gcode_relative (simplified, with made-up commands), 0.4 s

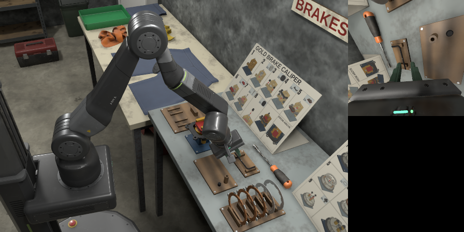R 624 -67 68, 48 13 -87, -87 -3 -49, 25. Base. Camera 196 -799 970, 19 73 -66, 97 -23 2

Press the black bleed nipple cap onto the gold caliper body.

G91 G1 X-43.7 Y-43.5 Z9.9 A0.1 B15.9 C-20.8 S24.9
